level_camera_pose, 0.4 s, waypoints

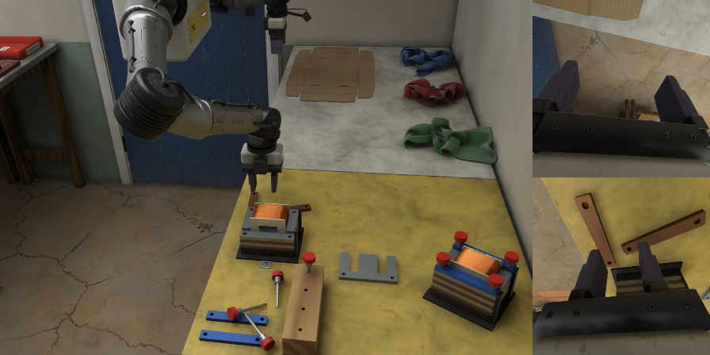R -37 723 1101, 0 100 -2, 99 0 -13, 40. L 16 614 1815, 0 100 0, -13 0 -99, 94. Base. Camera 793, -2 54 84, 100 4 0
R491681525500600498599500487040 L504654704500600500487500401094 B500500500

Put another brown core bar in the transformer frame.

R484686541500600496600500491040
